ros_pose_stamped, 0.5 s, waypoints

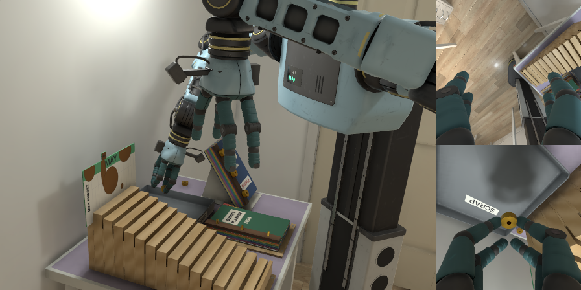R 354 -315 133, 34 -7 -94, 20 98 0, 19, tips 19 -17 131, 19 19 131, -19 11 128, -19 -9 128. L 415 217 444, 0 0 -100, 0 -100 0, 112, tips 19 66 131, 19 -66 131, -19 -66 131, -19 66 131. Base. Camera 681 778 663, -39 -86 -33, -92 40 6
right_pose: {position: {x: 0.3539, y: -0.3146, z: 0.1333}, orientation: {x: 0.101, y: 0.979, z: -0.019, w: 0.175}}
right_gripper: {position: 0.0190}
right_thumb: {thumb_x: 0.0186, thumb_y: -0.0165, thumb_z: 0.1309}
right_index: {index_x: 0.0186, index_y: 0.0186, index_z: 0.1312}
right_middle: {middle_x: -0.0186, middle_y: 0.0110, middle_z: 0.1284}
right_ring: {ring_x: -0.0186, ring_y: -0.0088, ring_z: 0.1283}
left_pose: {position: {x: 0.4147, y: 0.2172, z: 0.4436}, orientation: {x: -1.000, y: 0.000, z: 0.001, w: 0.001}}
left_gripper: {position: 0.1117}
left_thumb: {thumb_x: 0.0186, thumb_y: 0.0661, thumb_z: 0.1310}
left_index: {index_x: 0.0186, index_y: -0.0661, index_z: 0.1310}
left_middle: {middle_x: -0.0186, middle_y: -0.0661, middle_z: 0.1310}
left_ring: {ring_x: -0.0186, ring_y: 0.0661, ring_z: 0.1310}
base: {forward: 0.0000, left: 0.0000, turn_left: 0.000}

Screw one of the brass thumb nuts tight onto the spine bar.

right_pose: {position: {x: 0.2020, y: -0.1683, z: 0.1219}, orientation: {x: 0.041, y: 0.984, z: -0.006, w: 0.172}}
right_gripper: {position: 0.0044}
right_thumb: {thumb_x: 0.0186, thumb_y: -0.0103, thumb_z: 0.1290}
right_index: {index_x: 0.0186, index_y: 0.0103, index_z: 0.1285}
right_middle: {middle_x: -0.0186, middle_y: 0.0114, middle_z: 0.1285}
right_ring: {ring_x: -0.0186, ring_y: -0.0092, ring_z: 0.1281}
left_pose: {position: {x: 0.4148, y: 0.2177, z: 0.4435}, orientation: {x: -1.000, y: 0.000, z: 0.001, w: 0.001}}
base: {forward: 0.0000, left: 0.0002, turn_left: 0.000}
